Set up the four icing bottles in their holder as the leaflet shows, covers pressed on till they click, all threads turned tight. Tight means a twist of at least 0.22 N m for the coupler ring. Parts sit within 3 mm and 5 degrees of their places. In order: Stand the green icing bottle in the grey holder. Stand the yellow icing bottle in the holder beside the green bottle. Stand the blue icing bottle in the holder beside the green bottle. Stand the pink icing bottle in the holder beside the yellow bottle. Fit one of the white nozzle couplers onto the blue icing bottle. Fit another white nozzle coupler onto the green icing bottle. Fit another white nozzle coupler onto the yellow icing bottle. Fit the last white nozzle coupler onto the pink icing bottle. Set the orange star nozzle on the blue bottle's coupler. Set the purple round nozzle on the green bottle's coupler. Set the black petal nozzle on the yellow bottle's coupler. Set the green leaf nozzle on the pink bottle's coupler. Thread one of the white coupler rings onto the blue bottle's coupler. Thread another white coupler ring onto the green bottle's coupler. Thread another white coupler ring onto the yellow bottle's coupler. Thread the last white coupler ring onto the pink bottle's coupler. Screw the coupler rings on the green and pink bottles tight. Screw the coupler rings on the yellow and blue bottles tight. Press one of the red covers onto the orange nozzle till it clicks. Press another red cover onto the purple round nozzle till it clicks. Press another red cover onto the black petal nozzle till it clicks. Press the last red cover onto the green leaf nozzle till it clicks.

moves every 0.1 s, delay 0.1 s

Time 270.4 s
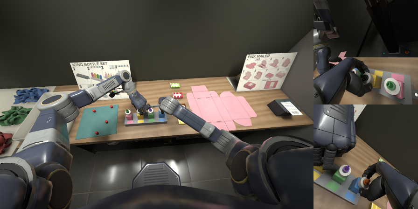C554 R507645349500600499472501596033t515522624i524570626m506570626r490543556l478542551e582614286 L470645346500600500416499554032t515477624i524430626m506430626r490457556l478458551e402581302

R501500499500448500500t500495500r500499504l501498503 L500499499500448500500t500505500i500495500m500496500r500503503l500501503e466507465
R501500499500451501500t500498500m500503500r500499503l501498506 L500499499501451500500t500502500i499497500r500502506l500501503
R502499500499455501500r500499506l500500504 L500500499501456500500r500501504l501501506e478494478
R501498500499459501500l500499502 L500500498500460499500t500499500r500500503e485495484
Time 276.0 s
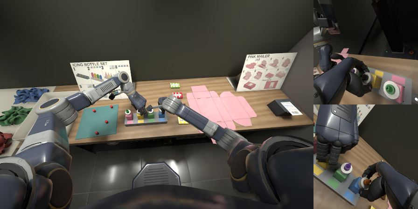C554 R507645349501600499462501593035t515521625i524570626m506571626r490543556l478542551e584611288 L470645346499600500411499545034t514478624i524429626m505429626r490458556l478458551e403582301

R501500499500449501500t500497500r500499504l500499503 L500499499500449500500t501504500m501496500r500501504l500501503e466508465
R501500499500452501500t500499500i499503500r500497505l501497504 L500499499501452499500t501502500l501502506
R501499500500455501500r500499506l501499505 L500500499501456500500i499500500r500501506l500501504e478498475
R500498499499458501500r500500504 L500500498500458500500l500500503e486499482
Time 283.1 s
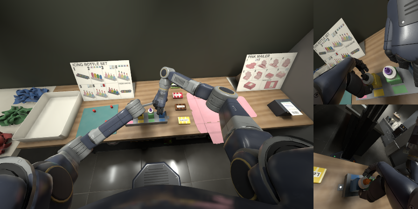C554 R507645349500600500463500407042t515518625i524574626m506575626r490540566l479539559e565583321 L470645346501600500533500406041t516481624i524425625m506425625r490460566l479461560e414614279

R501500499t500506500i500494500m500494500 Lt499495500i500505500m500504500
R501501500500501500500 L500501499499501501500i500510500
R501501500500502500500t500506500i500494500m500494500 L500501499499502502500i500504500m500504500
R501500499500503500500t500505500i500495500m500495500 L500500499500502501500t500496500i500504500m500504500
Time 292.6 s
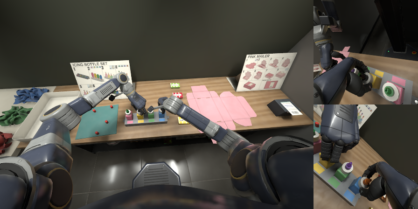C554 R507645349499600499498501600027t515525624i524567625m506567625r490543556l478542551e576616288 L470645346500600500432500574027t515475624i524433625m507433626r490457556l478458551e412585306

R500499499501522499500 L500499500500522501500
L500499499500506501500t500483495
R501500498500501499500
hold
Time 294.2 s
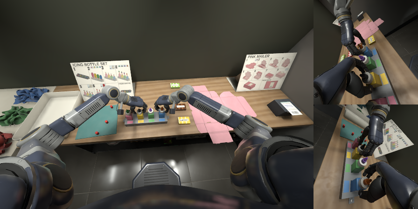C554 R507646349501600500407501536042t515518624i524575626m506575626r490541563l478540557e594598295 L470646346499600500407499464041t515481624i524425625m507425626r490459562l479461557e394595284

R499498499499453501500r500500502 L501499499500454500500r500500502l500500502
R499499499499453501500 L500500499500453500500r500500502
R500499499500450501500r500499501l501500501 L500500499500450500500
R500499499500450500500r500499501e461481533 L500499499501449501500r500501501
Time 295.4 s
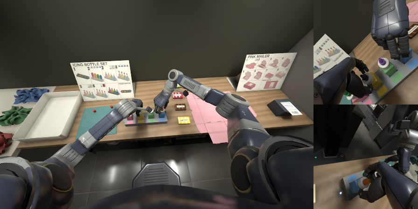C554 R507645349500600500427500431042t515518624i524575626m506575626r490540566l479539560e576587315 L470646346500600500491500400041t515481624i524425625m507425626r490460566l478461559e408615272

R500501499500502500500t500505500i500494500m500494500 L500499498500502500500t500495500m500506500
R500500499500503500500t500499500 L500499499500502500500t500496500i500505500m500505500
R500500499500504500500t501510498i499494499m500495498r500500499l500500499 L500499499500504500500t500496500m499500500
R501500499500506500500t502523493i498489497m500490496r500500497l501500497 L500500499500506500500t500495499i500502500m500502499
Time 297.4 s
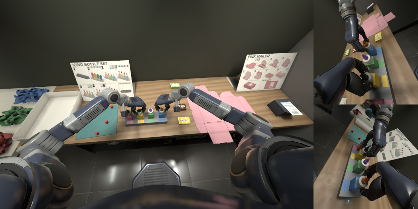C555 R507646349500600500403500525026t513526624i524569626m506564624r490542556l478542551e594596297 L470646346499600500411499454027t519475624i524432625m506434625r490458556l478458551e393598279

hold
hold
hold
R500500498500514500500t508518495i498487497m500497499 Lt496489497i499504499m500505498
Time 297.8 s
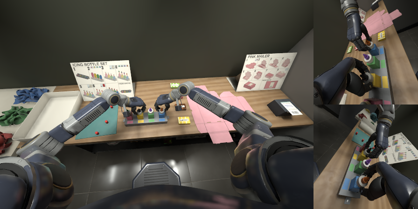C554 R507645349500600500402500517026t515527624i524569626m506564624r490543556l478542551e593595299 L470645346499600500415499448027t517475624i524433625m506433625r490458556l478458551e393598278

R500500498500528500500 Lt500499500i500500501m500501500
R500500498500532500500t508519495 Lt500501500i500498500m500498500
R499500498500532500500t510517495 Lt499503500i500497500m500497500
R498500497500532500500 Lt499503500i500496500m500496500
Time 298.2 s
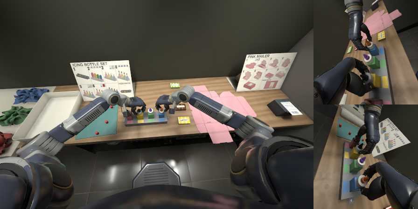C554 R508645350500600500418500558020t513530623i524569626m506562623r490543556l478542551e594600293 L470645346499600500415499448032t518477625i524431625m506431625r490458556l478458551e393598278

R498500497501533500500t510510497i498489497m500499499 Lt498505500i500495500m500494500r500501502l500501501
R497500497501533500500t510508498i498490497 Lr500503503l500500503
R496499496500530500500t509505499m500500501e480519496 Lt498502500r500501506l500501503
R495499496500519500500m500501501 Li500499500r500501504l501502506
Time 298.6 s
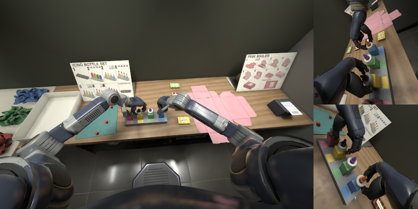C555 R508645350500600500450500587016t512532622i523565625m506561622r490543556l478542551e589607288 L470645346499600500414499448041t517482625i524426625m506426625r490460559l478459553e393598278

Ri500496499 Lr500500503
Rt504506499i501497500m500499500 Lt499499500r500500502l500500503
Rt504505499 Lr500500502l500500502
Rt504504500 Lr500500502
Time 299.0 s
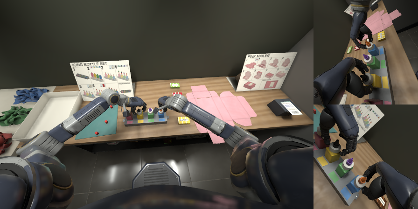C554 R508645350501600501460500592015t510532622i523564625m506561624r490543556l478542551e586609288 L470645346499600500414499448041t515481625i524426625m506425625r490460563l478460558e393598278

Rt505502501i500498500m500500501 Lr500500502
Rt505501501m500502501r500500501l501499501 L498500498r500500502
Rt506500501i500499500r500499503l501499502 L497500498
Rt506499500r500499504l501499503
Ri501500500m500501500r500499504l500499504
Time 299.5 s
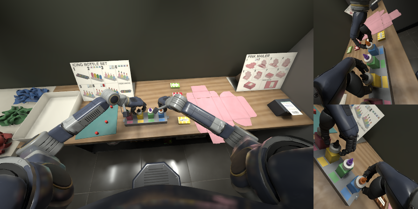C554 R508645350501600501460500592017t510531623i523564625m506562624r490542558l479541552e586609288 L469645346499600500414499448041t515481625i524426625m506425625r490460566l479461559e393598278

Rt506499500r500499503
Rt506498501m500501500r500499503l500499503
R499499499500500500500
Rt506499501r500500502
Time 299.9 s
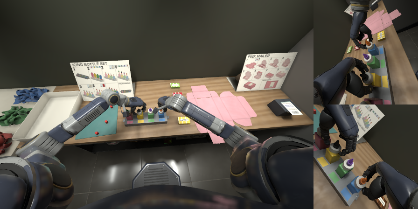C555 R508645350501600501460500592019t509530623i524564625m506563624r490541561l478540556e586609288 L469645346499600500414499448041t515481625i524426625m506425625r490460566l479461559e393598278

Ri499500500m500501501l501500501
hold
R500499499r500500501
hold
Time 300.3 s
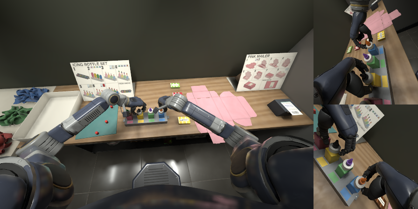C554 R509645351501600501460500592020t511529624i523564625m506564625r490541564l479540557e587609289 L469645346499600500414499448041t515481625i524426625m506425625r490460566l479461559e393598278

hold
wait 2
R500499499
hold
hold
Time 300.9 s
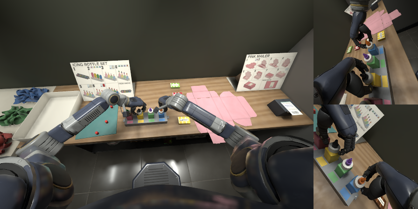C554 R509645351501600501460500592020t512529624i523564625m506564625r490540564l479540557e587609288 L469645346499600500414499448041t515481625i524426625m506425625r490460566l479461559e393598278

hold
R496500496500499500500i501501500m500501499 Lt500499500i500501500m500501500
R493501494500497501500t503497501i501504501m500504500r500500501l500500501 L500499499500498500500
R494501494500496501500t503493501i500507500m500508500r500500502l500500502
R496500495500496501500t505491501i500508500m500508500 L500500499501498500500
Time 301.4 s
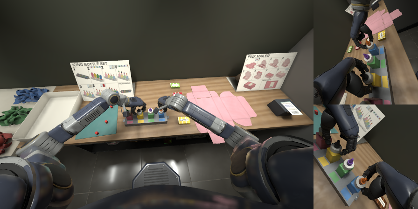C554 R508645350500600501458500591024t510528624i524567626m506567625r490540565l479540558e587609288 L469645346499600500415499447039t515480625i524426625m506426625r490460566l479461559e393598278

R497499497500499500500t506493500 L500500499501500500500
R499499499500502500500t503496500 L499499498500502500500
R500500500500502500500t501499500 L499499499500502500500
hold
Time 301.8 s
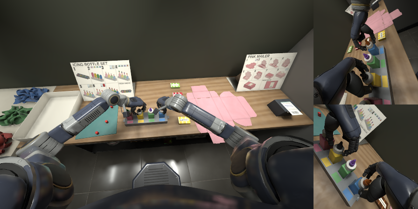C554 R507645349500600500457500590040t516519625i524573625m506573625r490541566l479540559e587610288 L469645346499600500415500448039t515480625i524427625m506426625r490460566l479461559e393599278

R501500499500501500500
hold
Rt499500500
hold
hold
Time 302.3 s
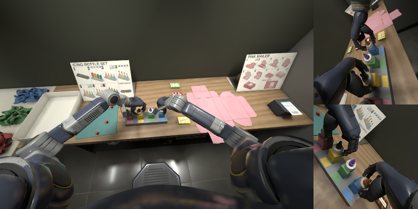C554 R507645349500600500458500591039t515520625i524574625m506573625r490541566l479540559e587610288 L469645346499600501415500448039t515480625i524427625m506426625r490460566l479461559e393599278

hold
L502500499
hold
hold
L501499499
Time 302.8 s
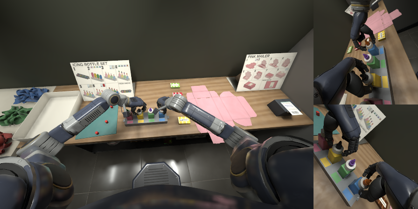C554 R507645349500600500458500591039t515520625i524574625m506573625r490541566l479540559e587610288 L470645346499600501415500448039t515480625i524427625m506426625r490460566l479461559e393599278

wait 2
R501499498500501500500t500509500i500491500m500492500 L500499499499501500500t500491500i500508500m500509500
R501498498500502500500t500513500i500488500m500489500 L501499498499502499500t500488500i500512500m500512500
R500499498500502500500t500512500i500489500m500489500 L501499499500503499500t500488500i500512500m500512500
R500499499500503500500t501509498i499497499m500499499r500500499 L500499499500503500500t501491497i499501499m500501498r500500499
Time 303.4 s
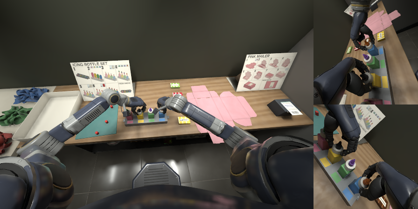C554 R507645349500600500460500592029t514524625i524567626m506567626r490541566l479540559e586610288 L470645346500600500414500450029t515477625i524433626m506433626r490460566l479461559e394598279

R500500499500506500500t503523492i498492496m500495496r500500497l500500498 L500500498500506500500t502477492i498506497m500506495r500500497l500500498
R500500499500510500500t504533486i497487494m499489493 L500500499500510500500t504466486i497512495m499512493l501500497
R500499499500512500500t504532487i497484494m499486494r500500497l501500497 L500499499500512500500i498516495m499514494r500500497
R500499499500513500500t506530488i497483495m499485494r500500497 L501499499501513500500t502468487i498520493m499517493r500500497l501499498
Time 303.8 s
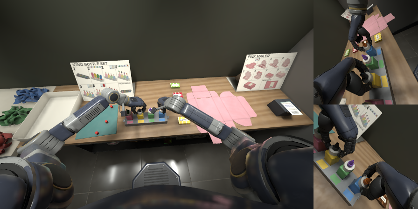C554 R507645349500600500470500596026t512527624i524568625m506569625r490540563l479540558e583612288 L470645346500600499408500460027t517472624i523430626m506432625r490460563l479461557e394597281

R501499499500513500500t508530488l501501498e491502504 L501498499501513500500t500469487r500500497l500500498
R502499499500512500500r500500497l500500498 L501498499500512500500r500500497l500500498
R502498499500512499500t511531488l500500498 L501499499500512500500t498468487i498520494m501515494r500500497l500500498
R501499499500513499500t512531488r500501497l500500498 L501499498500513500500
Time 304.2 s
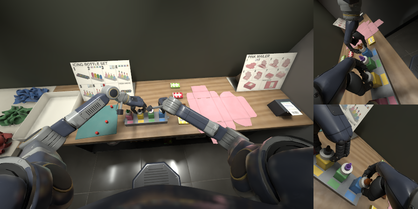C554 R507645349500600500488500599026t509527623i524567625m506569625r490540560l479540555e579614289 L470645346500600500403500478025t520473624i524431625m505434624r490460560l479460554e396596284

R501499499501513500500 L501499498500513500500t494467487i498519494m501513495r500499498l500499498
R501499499500513500500t515532487r500501498l500501498 L501499497500512500500e503493511
R502499499500508500500 L501499497500508500500t491467487l500499498
Rt517532487r499501498l500501498 Lt490468486r499499499
